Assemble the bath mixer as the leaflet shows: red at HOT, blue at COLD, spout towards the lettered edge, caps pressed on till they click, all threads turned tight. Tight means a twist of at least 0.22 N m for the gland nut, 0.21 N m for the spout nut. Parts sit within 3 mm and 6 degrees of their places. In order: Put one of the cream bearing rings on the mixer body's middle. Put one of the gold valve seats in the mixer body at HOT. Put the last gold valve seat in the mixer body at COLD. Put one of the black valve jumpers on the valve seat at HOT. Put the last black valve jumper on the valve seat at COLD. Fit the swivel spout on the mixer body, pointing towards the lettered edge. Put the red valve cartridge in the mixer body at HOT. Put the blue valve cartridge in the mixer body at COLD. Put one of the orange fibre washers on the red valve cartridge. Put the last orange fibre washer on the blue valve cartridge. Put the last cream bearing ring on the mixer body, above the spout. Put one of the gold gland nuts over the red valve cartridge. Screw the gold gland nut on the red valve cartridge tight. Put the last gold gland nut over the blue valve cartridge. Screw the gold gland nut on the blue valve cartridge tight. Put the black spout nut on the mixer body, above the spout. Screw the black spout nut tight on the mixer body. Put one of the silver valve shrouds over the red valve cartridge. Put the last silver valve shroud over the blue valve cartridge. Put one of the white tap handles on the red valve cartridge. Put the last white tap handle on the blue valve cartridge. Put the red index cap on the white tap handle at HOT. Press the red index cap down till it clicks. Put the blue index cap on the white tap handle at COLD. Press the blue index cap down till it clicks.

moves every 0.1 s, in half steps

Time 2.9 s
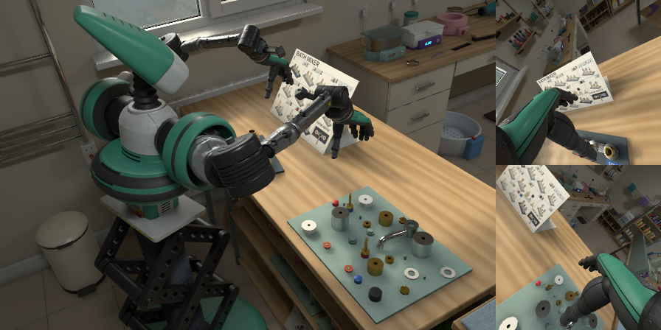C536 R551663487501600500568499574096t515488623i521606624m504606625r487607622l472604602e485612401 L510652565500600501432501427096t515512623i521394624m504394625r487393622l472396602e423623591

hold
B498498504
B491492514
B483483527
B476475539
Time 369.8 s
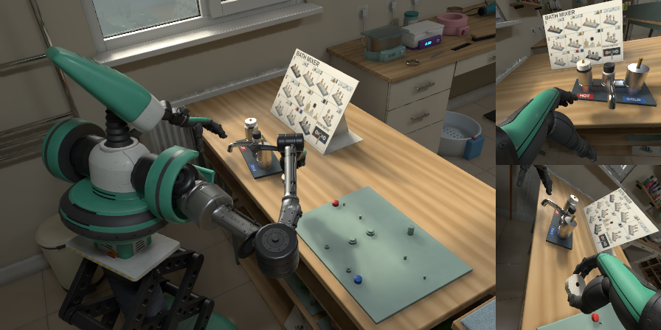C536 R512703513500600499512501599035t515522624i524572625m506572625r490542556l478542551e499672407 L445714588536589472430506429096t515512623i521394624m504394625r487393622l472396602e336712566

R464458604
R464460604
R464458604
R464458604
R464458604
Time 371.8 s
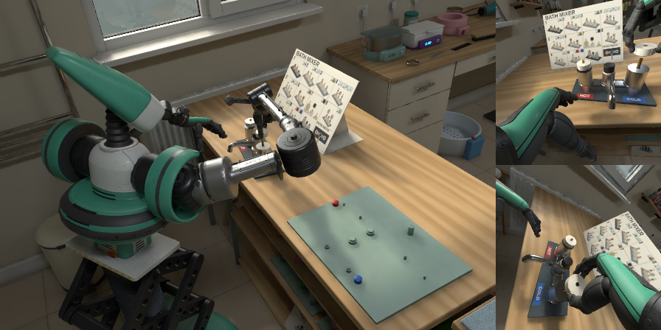C536 R494693565500600500511500599035t516522624i524571625m506572625r490543556l478542551e516647458 L445714588536589472430506429096t515512623i521394624m504394625r487393622l472396602e336712566

R500518500
R500518500
hold
hold
hold
R500508498
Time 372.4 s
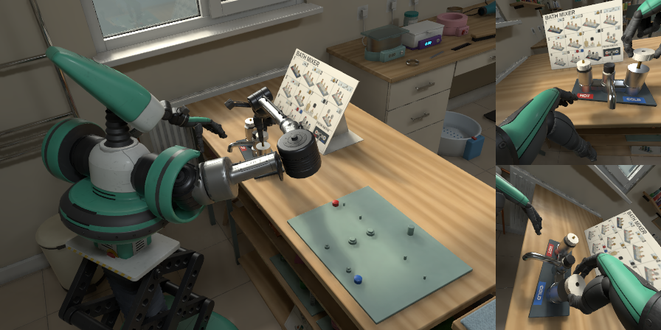C536 R494696565500600500511500599035t516522624i524571625m506571625r490543556l478542551e516648459 L445714588536589472430506429096t515512623i521394624m504394625r487393622l472396602e336712566

R500520498
R500528500
R500528500
R500520500
R500514498t501513498i499494499m500494499
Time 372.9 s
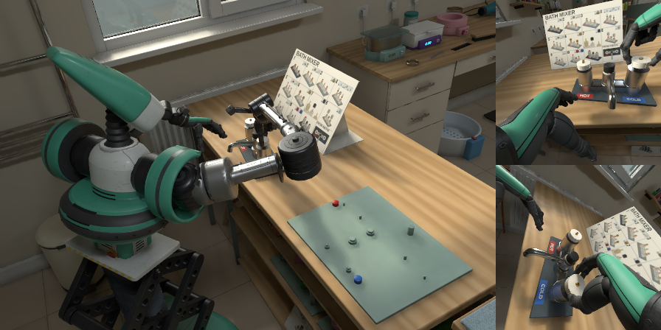C536 R494702565500600500511500599035t516522624i524571625m506571625r490543556l478542551e516650459 L445714588536589472430506429096t515512623i521394624m504394625r487393622l472396602e336712566

R498506500500502500500t500504500i500498500m500498500e500496502
R498502500500504500500t500499500i500501500m500501500e500492502
Rt500499500i500501500m500501500
Rt500499500i500502500m500502500
Rt500498500i500503500m500502500
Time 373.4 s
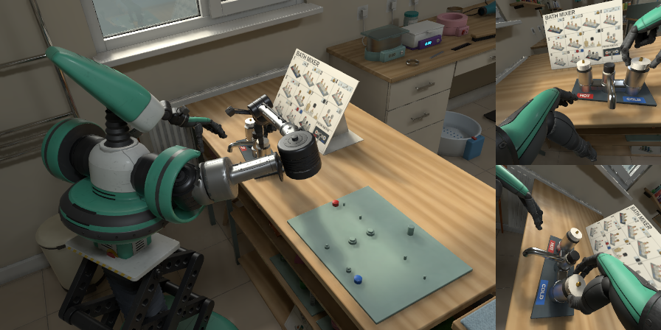C536 R494703565500600500513500599039t515519625i525573625m506574625r490543556l478542551e516649459 L445714588536589472430506429096t515512623i521394624m504394625r487393622l472396602e336712566

Rt500495500i500506500m500506500r500499501l500499501
Rm500505500r500499502l500500503
Ri499503500r500498506l500499504
R500496500r500499504l501498506
R500480500r500497504
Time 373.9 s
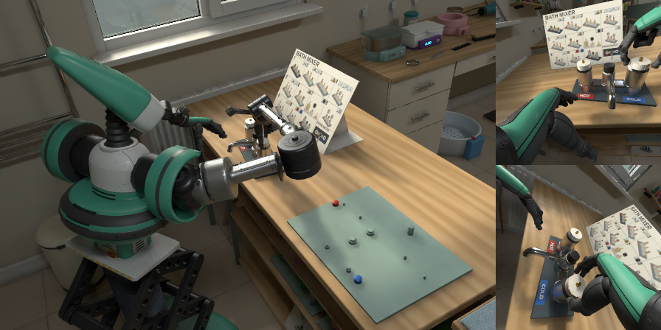C536 R494702565500600500513500599049t515515624i524579625m507579625r490541561l478540556e516649459 L445714588536589472430506429096t515512623i521394624m504394625r487393622l472396602e336712566

R503460496r500498503l500499502
R512446485r500499503l500500502
R526448471500498500500t500503500i500497500m500497500r500501504l501499502
R545470448500496500500t500509500i500492500m500492500
R562496430500494500500t500503500i500499500m500499500r500501501
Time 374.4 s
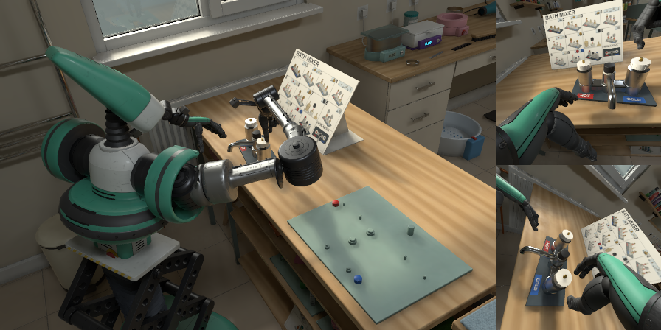C536 R500692557500600501511499599040t515519625i524574625m507574625r490540566l479539559e516649452 L445714588536589472430506429096t515512623i521394624m504394625r487393622l472396602e336712566

R572516419500494500500t500508499i500497500m500497500r500501499l500500499
R572524417502494500500t500503500i500496500m500496500r500501500l500501500
R570528417502494500500t500504500i500495500m500495500
R570528419500494498500t500499500i500499500m500499500r500500501l500500501
R570528419500492498500t500507499i500497499m500497499r500500499l500500499
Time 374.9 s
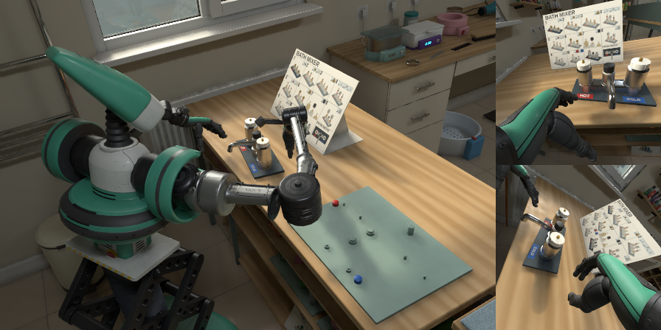C536 R518699537501600502505498600033t515523624i524571625m507571625r490540566l479539560e513659430 L445714588536589472430506429096t515512623i521394624m504394625r487393622l472396602e336712566

R572526419500492498500t500501500i500498500m500498500r500499500l500499500
R572526419500492500500t500503500m500498500
R572526419500492500500t500508498i499495499m500495499r500500498l501500498
R570528419500494498500t500499500i500500501m500500501r500501500l501500500e472530456
R570530419500494498500i500501500r500500501e473530462 Le500500500
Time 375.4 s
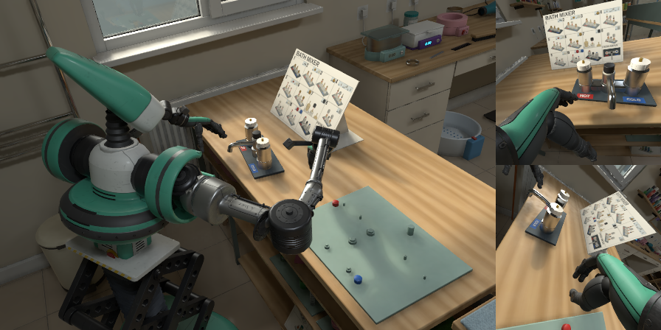C536 R536706516501600503499497600023t515529623i523567625m507567625r490540565l479539559e506666415 L445714588536589472430506429096t515512623i521394624m504394625r487393622l472396602e336712566

R567534424500494500500m500503501
R562534434502494500500m500501500
R544548445
R529546466500498498500
R514540484
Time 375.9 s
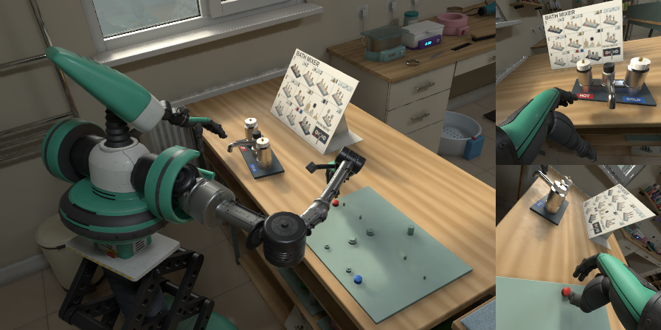C536 R548716503501600504495496600028t515525624i524569625m507569626r490540566l479539559e502670410 L445714588536589472430506429096t515512623i521394624m504394625r487393622l472396602e336712566

R505534495
R500520498
R498508500
hold
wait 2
R502506502
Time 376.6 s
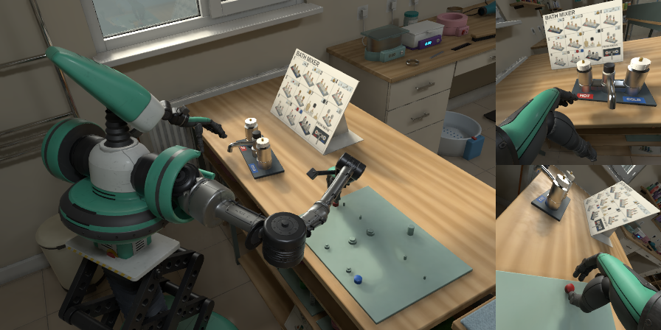C536 R548720503502600504495496600028t515525624i524569625m507569626r490540566l479539559e502670410 L445714588536589472430506429096t515512623i521394624m504394625r487393622l472396602e336712566

R504516503
R504526503
R502532502t500502500i500498500m500496499
R500528500t500504500i500496500m500494499
R500516500m500495500
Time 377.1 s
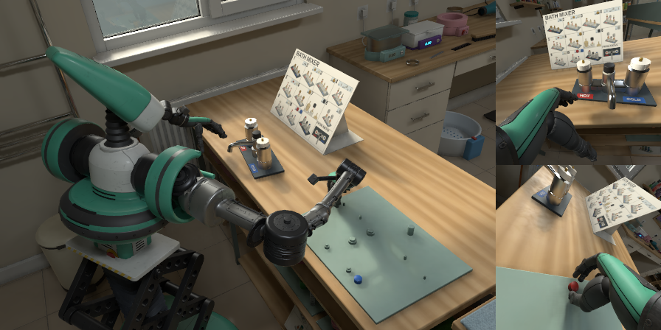C536 R548726503501600504495496600024t515527624i524567625m507566625r490540566l479539559e502670411 L445714588536589472430506429096t515512623i521394624m504394625r487393622l472396602e336712566

R500506500t500504500i500496500m500496500
R500502500500502500500t500503500i500496500m500496500
Rt500503500i500496500m500495500
R500500500500500500500t499498500i500496500m499500500
R498500500500498500500i500496500m500501500
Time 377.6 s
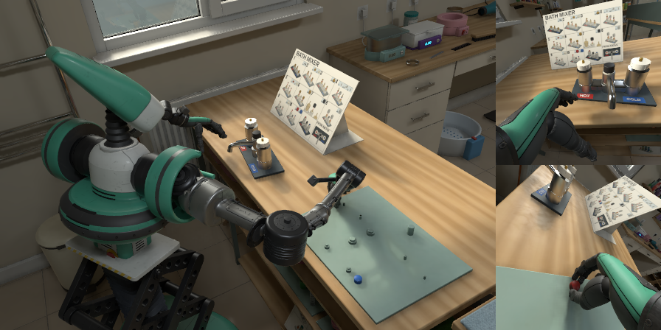C536 R549727503501600504496496600016t515530624i524561625m506561626r490540566l479539559e502670411 L445714588536589472430506429096t515512623i521394624m504394625r487393622l472396602e336712566

Ri500495500
Ri500495500
Rt500502500i500499500m500499500
Rt501508499i499499499m500497499r500501498l500501499
R500492500r500500497l500500497
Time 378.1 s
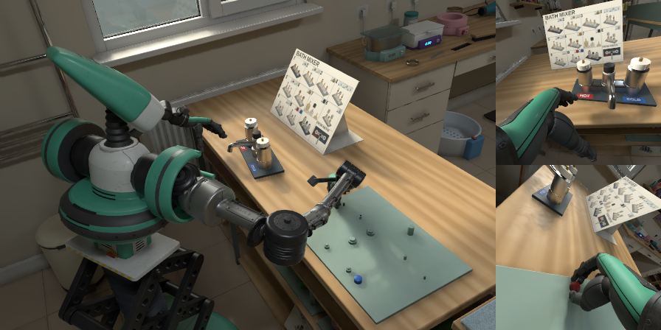C536 R548727503501600504495496600016t514529624i524558626m506561625r490540566l479539559e502670411 L445714588536589472430506429096t515512623i521394624m504394625r487393622l472396602e336712566

R500480500t501508499i499497499m500496499r500500497
R497466508500498500500i499495499r500500497l500500497
R487456518t501508498i499494498m499495498r500500497
R475452539500496500500t501510497i499494498r500500497l501501498
R459454561500492500500r500500497l501501498
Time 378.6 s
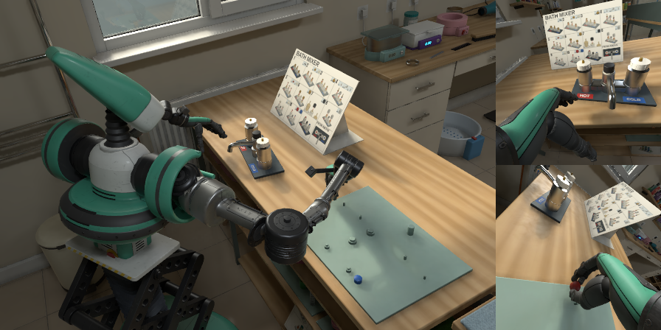C536 R546719507501600504494496600014t515530625i523558625m506560625r490540561l479539555e503669412 L445714588536589472430506429096t515512623i521394624m504394625r487393622l472396602e336712566

R447458580500490500500l501501498
R439462589500490500500r500501497l500500498
R437464592500488500500
R437466594500486500500l500501498
R436466596500486500500
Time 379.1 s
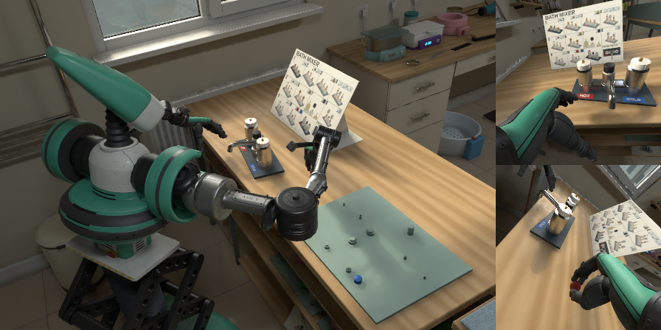C536 R532709529501600504484497599013t515530624i523558625m506560625r490541558l479540552e511663424 L445714588536589472430506429096t515512623i521394624m504394625r487393622l472396602e336712566

R437466594502486500500r499501499l500501499e528462576
R437468594502486500500e523458580 Le500500500
R437466594502486500500e517456585
R437470594500484500500t500512497i499494498m500495498r500502499
R438464597502484500500t500510497i499495498m500496498
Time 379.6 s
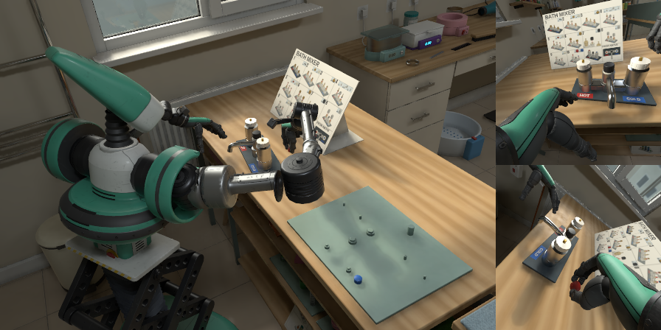C536 R516701553501600504471497596013t515531624i523558625m506560625r490542556l478541551e516653445 L445714588536589472430506429096t515512623i521394624m504394625r487393622l472396602e336712566

R437468594500484500500
R437468592500486500500t501512497i499494498m500495498l500501500e495470596
R437466594502486500500t501513496m500494498e485470597
R439466595502486500500t501514496i499493498e479474596
R439466595502488500500t501513496e472478599
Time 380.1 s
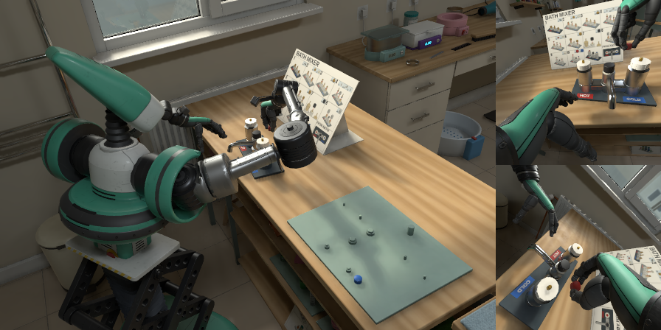C536 R500693576500600504459497591013t514531624i523558625m506560625r490543556l478542551e514646470 L445714588536589472430506429096t515512623i521394624m504394625r487393622l472396602e336712566

R437468594502488500500
R439472591502490500500
R442480585502492500500
R454494572502494500500
R467514552
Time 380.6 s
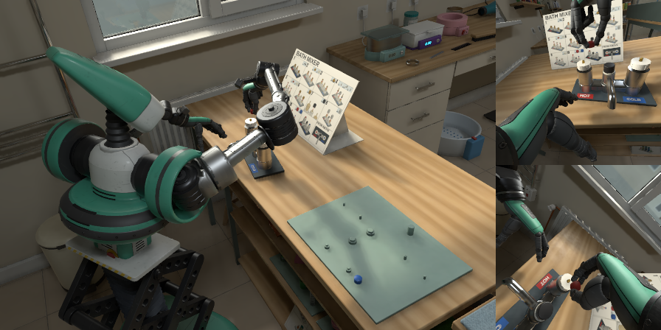C536 R486687598499600504451496587012t514531624i524557625m506560625r490543556l478542551e504645493 L445714588536589472430506429096t515512623i521394624m504394625r487393622l472396602e336712566

R482528530500498498500e482510530
R492532511e492504511
R498524500t501508498i499495498m500495498
R500512498502500500500
hold
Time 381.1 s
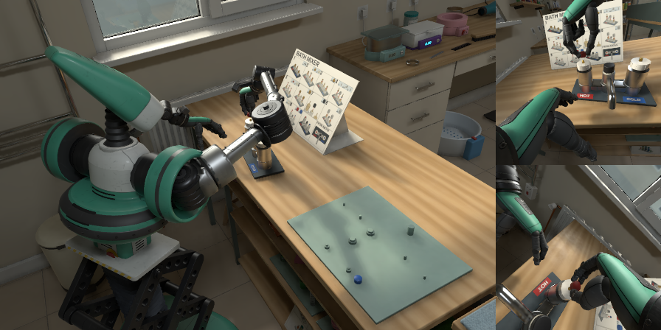C536 R483693602500600504451497587013t514531624i524557625m506560625r490543556l478542551e502646497 L445714588536589472430506429096t515512623i521394624m504394625r487393622l472396602e336712565

hold
hold
R500500500
R500504500
R498512500
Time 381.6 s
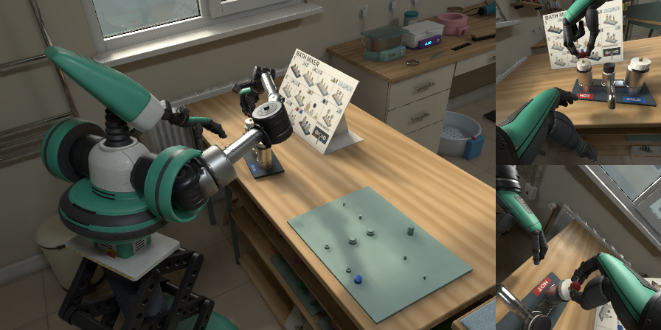C536 R483694602500600504451496587013t514531624i524557625m506560625r490543556l478542551e502647497 L445714588536589472430506429096t515512623i521394624m504394625r487393622l472396602e336712566

R498518500
R500520500
R500520500
hold
hold
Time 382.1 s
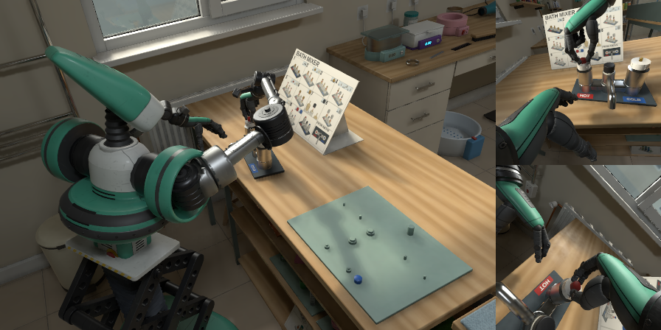C536 R483698602500600504451496587013t514531624i524557625m506560625r490543556l478542551e502649497 L445714588536589472430506429096t515512623i521394624m504394625r487393622l472396602e336712566

hold
R500500500t500505499i500498499m500498499
R500500500500502500500t500501500i500499500m500499500
Rt500499500i500501500m500501500
R500498498500498500500t500499500i500502500m500502500
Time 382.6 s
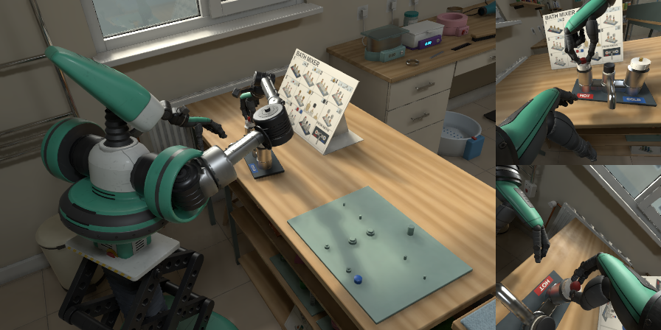C536 R483698603500600504451496587016t514529624i524558625m506561625r490543556l478542551e502649497 L445714588536589472430506429096t515512623i521394624m504394625r487393622l472396602e336712566

R500492500t500498500i500502500m500503500
R500484500t500497500i500503500m500503500
R497476504498500500500i500503500m500503500
R495476507496500499500i500505500r500499502l500499501
R489484519494500499500t501501500i500505500m500502500r500500504l501498505
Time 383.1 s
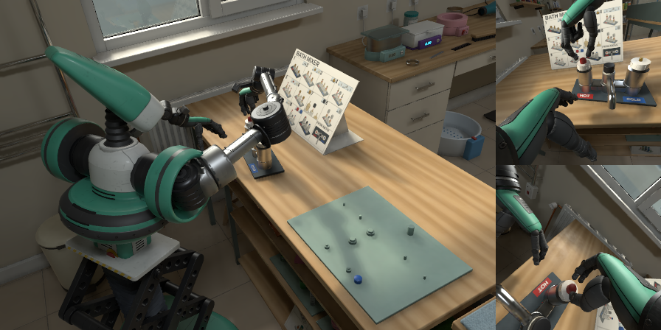C536 R483694603500600502450498587023t514526624i524564625m506565625r490543557l478542552e501648499 L445714588536589472430506429096t515512623i521394624m504394625r487393622l472396602e336712566

R487494524494500499500r500499504l500499503
R489504519r500497504l501498505
R497508508r500497504l500499504
R500510500r500499504
R500512498r500501503
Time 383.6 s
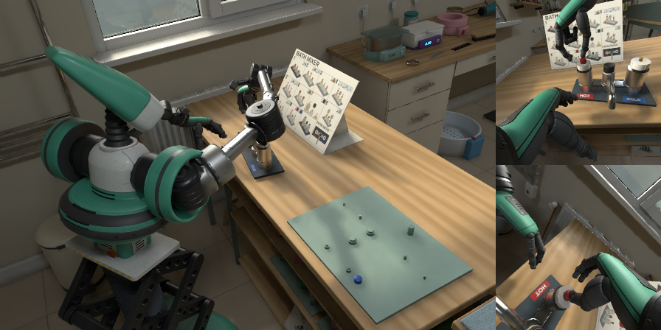C536 R481694606500600500450500587024t515527624i524566625m506566625r490540564l478539558e497648503 L445714588536589472430506429096t515512623i521394624m504394625r487393622l472396602e336712566

R498516500r500500502l501500501
R500518500r500500502
hold
hold
R500510502
R500502502
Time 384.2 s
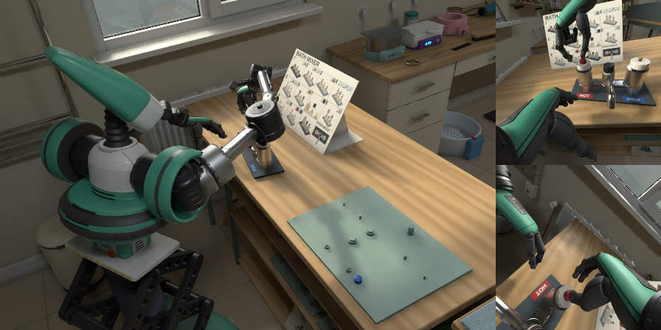C536 R481695606500600500450500587023t514528624i524566625m506566625r490540566l479539559e497649503 L445714588536589472430506429096t515512623i521394624m504394625r487393622l472396602e336712565

R500494502t501499500
R500488500e498486500
R500488498t501500500e500490498
R500492498e500494500
hold
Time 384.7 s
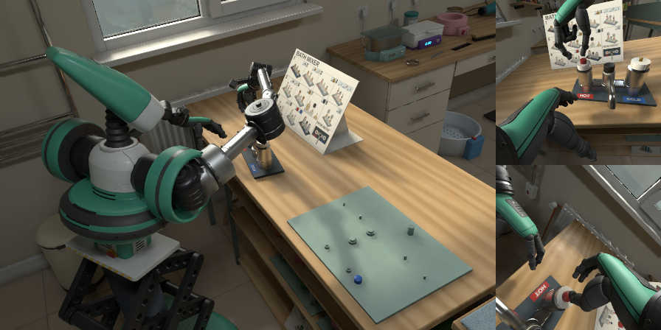C536 R481693606500600500450500587024t515527624i524566625m506566625r490540566l479539559e497647503 L445714588536589472430506429096t515512623i521394624m504394625r487393622l472396602e336712566

hold
Rl500500501
R501492492500502500500t500498500i500503500m500503500
R507476481
R516468458500504500500i500502500
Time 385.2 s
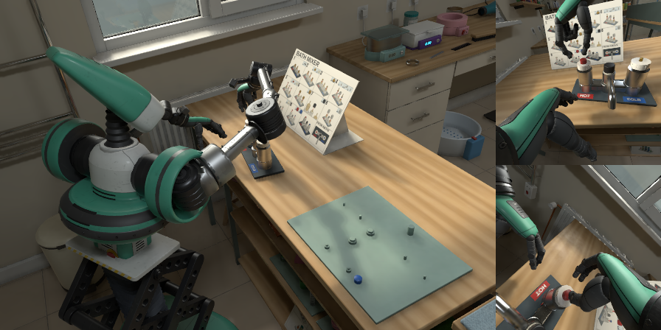C536 R482691605500600500451500587028t515526624i524568625m506568625r490540566l479539560e498646502 L445714588536589472430506429096t515512623i521394624m504394625r487393622l472396602e336712566

R525476433500506500500
R535490408500508500500
R541500395500510500500e555484392 Le500498500
R541506389500512500500e548490385
R542510387498514500500e538496382
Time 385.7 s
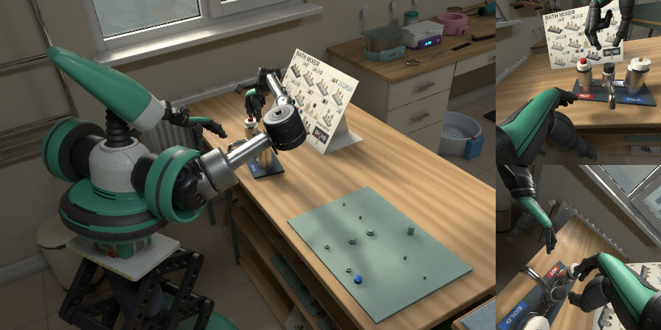C536 R490689583501600501458499591029t515525624i524569625m506569625r490540566l479539560e510642479 L445714588536589472430506429096t515512623i521394624m504394625r487393622l472396602e336712566

R542510385498514500500
R542512387498514500500
R544510387500514500500
R544510387500516500500
R542510387498518500500
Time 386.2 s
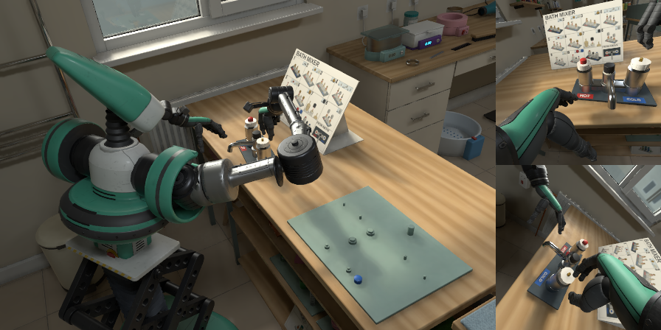C536 R501692555501600502470498595029t515525624i524569625m506569625r490540566l479539560e516648448 L445714588536589472430506429096t515512623i521394624m504394625r487393622l472396602e336712566

R542510387498518500500
R544510387498518500500
R546510387498518500500
R544510387498518500500
R544510387498518500500e448576408
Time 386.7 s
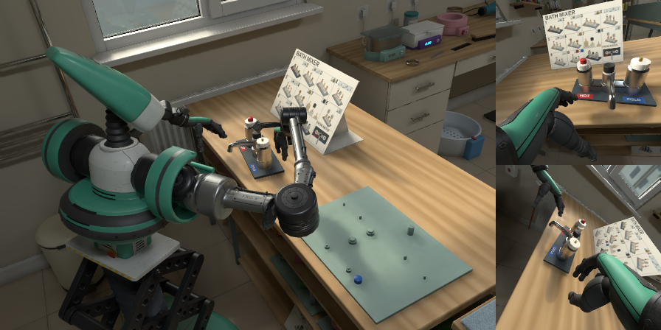C536 R511695527501600502485498599029t515525624i524569625m506569625r490540566l479539560e509663421 L445714588536589472430506429096t515512623i521394624m504394625r487393622l472396602e336712566

R544508387500518500500
R546510387500518500500
R546512385498520500500
R546512385498520500500e427560444
R544510385498518500500e429556456
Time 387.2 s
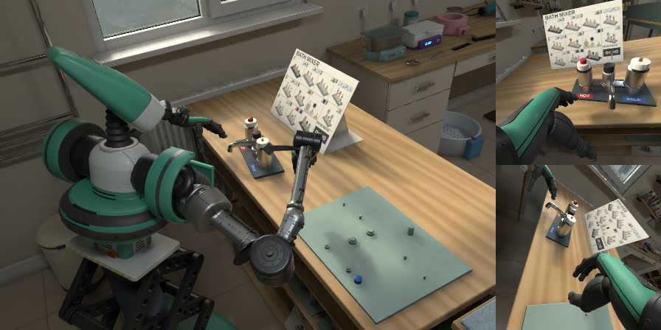C536 R522697499502600503502497600029t515525624i524569625m506569625r490540566l479539560e492681402 L445714588536589472430506429096t515512623i521394624m504394625r487393622l472396602e336712566

R546510385498518500500e432548465
R546510385498518500500e435540471
R546510385498518500500e441530476
R544510385498518500500e446524481
R546510385498516500500e454518484
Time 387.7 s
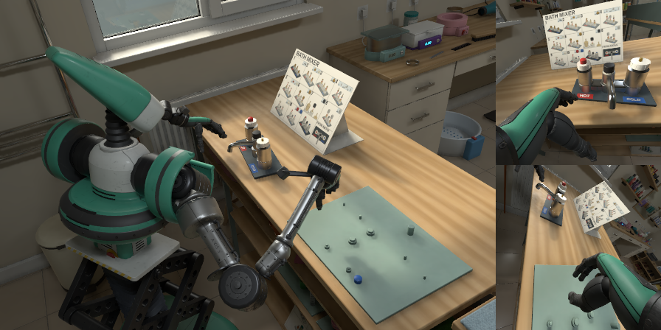C536 R532700471502600503517496599029t515525624i524569625m506569625r490540566l479539560e476692395 L445714588536589472430506429096t515512623i521394624m504394625r487393622l472396602e336712566

R546510385498516500500e459514486
R546510385498516500500e469508490
R544510383498514500500e473504490
R544512385500512500500e483500494
R541522391500512500500e485500494
